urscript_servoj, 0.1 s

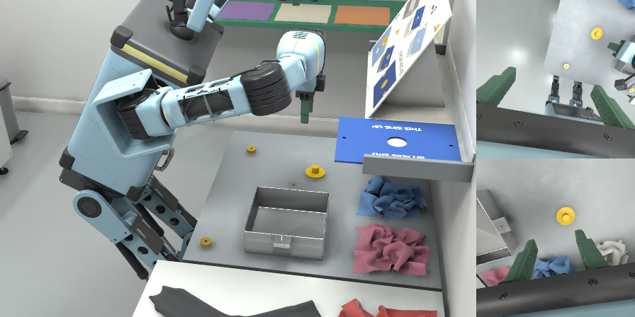R joints 139 16 -97 97 -70 87 -93, 459 -18 214, 0 0 -100, 13 99 0, 56. L joints 168 35 -95 86 131 -115 59, 414 201 477, 0 0 -100, 0 -100 0, 110. Torso joints 386. Base. Camera 498 -1561 1041, -13 84 -53, 99 13 -2
servoj([2.4275, 0.2805, -1.6875, 1.6964, -1.2258, 1.5163, -1.6210]) # right
rq_move(125) # right
servoj([2.9365, 0.6168, -1.6523, 1.5076, 2.2914, -2.0105, 1.0299]) # left
rq_move(0) # left
set_torso([0.386])
set_base([0.000, 0.000, 0.0000])

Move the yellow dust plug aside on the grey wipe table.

servoj([2.3669, 0.2434, -1.7453, 1.6632, -1.2852, 1.4487, -1.6131]) # right
rq_move(137) # right
servoj([2.9360, 0.6181, -1.6524, 1.5098, 2.2918, -2.0094, 1.0307]) # left
